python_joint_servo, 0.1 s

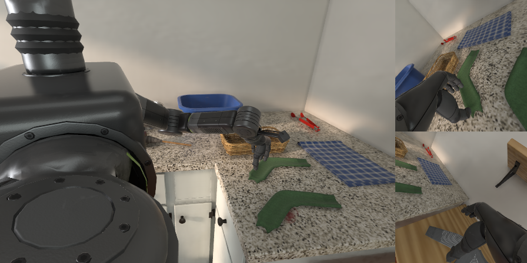R joints 74 67 -69 110 -116 56 -150, 519 -280 190, 17 5 -98, 94 28 18, 96, tips 15 -12 123, 21 106 124, 4 106 125, -13 107 122, -28 104 102. L joints 51 35 -58 109 19 -102 80, 500 188 72, 6 3 -100, -87 -48 -7, 52, tips 15 -13 124, 21 -81 125, 4 -80 125, -12 -81 122, -28 -83 109. Torso joints 380. Base. Camera 51 -302 471, 35 84 -41, 92 -38 1
right.servo_j([1.299, 1.165, -1.205, 1.918, -2.020, 0.976, -2.611])
right.gripper.move(0.096)
right.move_thumb(0.015, -0.012, 0.123)
right.move_index(0.021, 0.106, 0.124)
right.move_middle(0.004, 0.106, 0.125)
right.move_ring(-0.013, 0.107, 0.122)
right.move_little(-0.028, 0.104, 0.102)
left.servo_j([0.884, 0.602, -1.009, 1.907, 0.340, -1.782, 1.393])
left.gripper.move(0.052)
left.move_thumb(0.015, -0.013, 0.124)
left.move_index(0.021, -0.081, 0.125)
left.move_middle(0.004, -0.080, 0.125)
left.move_ring(-0.012, -0.081, 0.122)
left.move_little(-0.028, -0.083, 0.109)
torso.move(0.380)
base.move(0.000, 0.000, 0.000)

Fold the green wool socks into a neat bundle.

right.servo_j([1.299, 1.165, -1.205, 1.918, -2.020, 0.976, -2.610])
left.servo_j([0.875, 0.593, -1.016, 1.894, 0.323, -1.772, 1.403])
left.gripper.move(0.053)
left.move_thumb(0.015, -0.014, 0.124)
left.move_little(-0.027, -0.083, 0.109)
